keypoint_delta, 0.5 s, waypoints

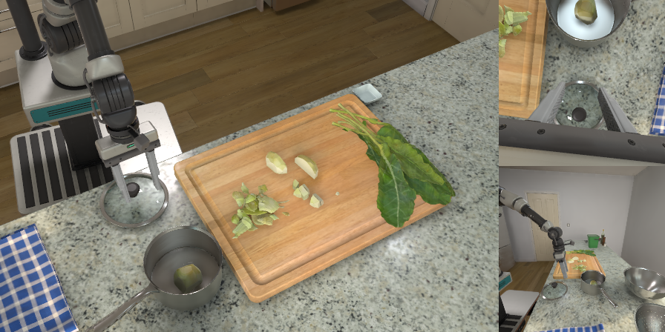R -242 1021 766, 9 98 -16, -87 0 -50, 65. Camera 2069, 1 77 64, 100 -1 0

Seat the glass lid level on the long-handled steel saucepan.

R458549559488503515495503519
